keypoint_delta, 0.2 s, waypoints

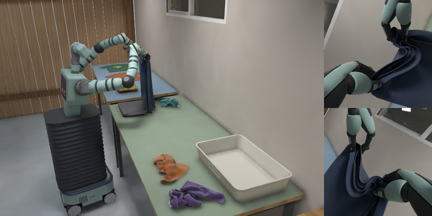R -145 489 2176, 12 92 36, 63 -35 69, 0, tips 15 52 100, 18 65 105, 3 62 105. L -208 460 2285, 14 94 33, -97 19 -13, 0, tips 13 -52 100, 18 -65 105, 4 -65 105. Base. Camera 939, -1 38 92, 100 3 0

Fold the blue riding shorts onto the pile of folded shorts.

R484515508495501497496502497t501518489i499481496m500489496 L483516510497503494497504494t504483489i499520495m500510497 B500500500
